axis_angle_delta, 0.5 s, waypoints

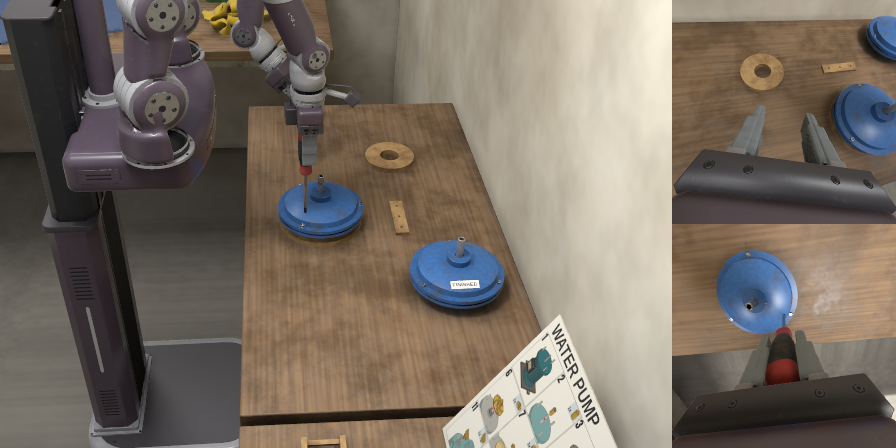R 338 -57 220, -1 0 -100, 7 -100 0, 31. L 368 250 170, 68 -25 -69, -34 -94 0, 48. Base. Camera 261 -1403 1080, 8 79 -61, 100 -9 2

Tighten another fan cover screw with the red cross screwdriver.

right position: -0.6 -1.1 -0.9; rotation: -0.63 0.75 -0.19 0.2; gripper: 0.1
left position: 0.0 0.0 0.0
base: 0.0 0.0 0.0
